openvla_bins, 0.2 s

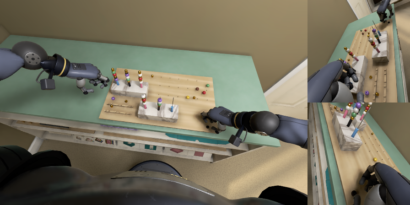R 245 102 608, -5 54 84, -61 -68 40, 13, tips 17 27 106, 17 67 108, 7 44 74, -10 41 66, -21 39 60. L -224 -49 545, 4 55 84, -89 40 -23, 13, tips 18 -27 106, 17 -67 108, 6 -43 74, -10 -40 66, -22 -39 60. Base. Head 8 60. Camera 609, 0 -50 -86

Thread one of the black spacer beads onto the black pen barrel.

128 128 128 128 128 128 35 128 128 128 128 128 128 128 128 128 128 128 128 128 128 128 127 128 129 128 128 128 34 128 128 128 128 128 128 128 128 128 128 128 128 128 128 128 128 128 128 128 128
